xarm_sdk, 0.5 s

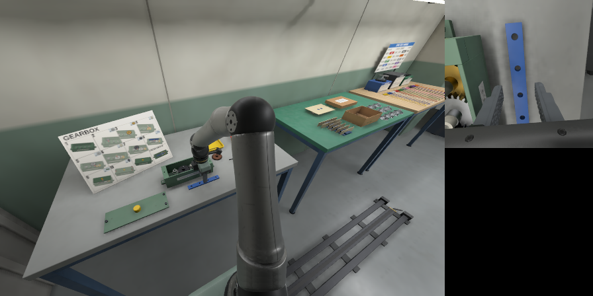R 526 -37 46, 0 0 -100, -100 0 0, 41. Base. Camera 10 112 651, 70 -35 -62, -45 -90 0
arm.set_servo_cartesian([525.8, -37.4, 46.0, -180.0, 0.0, -90.1])
arm.set_gripper_position(319)
base.move(0.0, 0.0, 0.0)

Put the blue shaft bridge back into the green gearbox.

arm.set_servo_cartesian([526.0, -37.2, 24.9, -179.9, -0.1, -90.2])
